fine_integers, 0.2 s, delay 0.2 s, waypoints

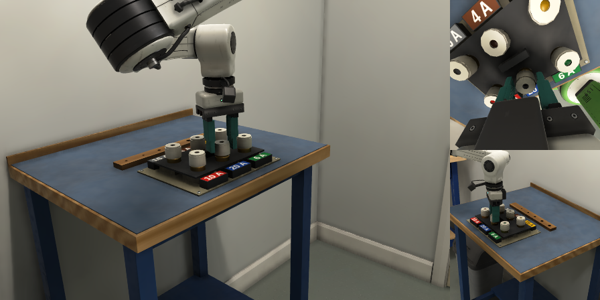R 539 -98 62, 0 -1 -100, -81 -59 1, 43. Base. Camera 334 826 373, 20 -93 -32, -98 -20 -3
53895,-9793,6178,27916,-14228,17,4269,0,0,0

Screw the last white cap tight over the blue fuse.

53828,-9781,6200,31369,606,16,4269,34,59,1
